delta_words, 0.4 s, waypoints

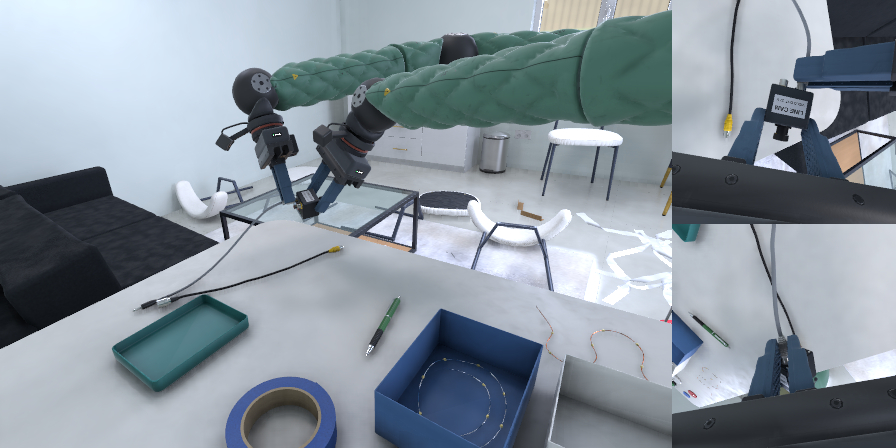R -105 247 686, 24 89 -38, -35 45 82, 9. L -49 256 698, -55 82 12, -40 -39 83, 39. Camera 364, -2 41 91, 100 5 0

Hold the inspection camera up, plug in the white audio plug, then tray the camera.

R left 4 down 1 near 3 tipright 1 close 9 L left 7 down 1 near 4 tipleft 1 close 10
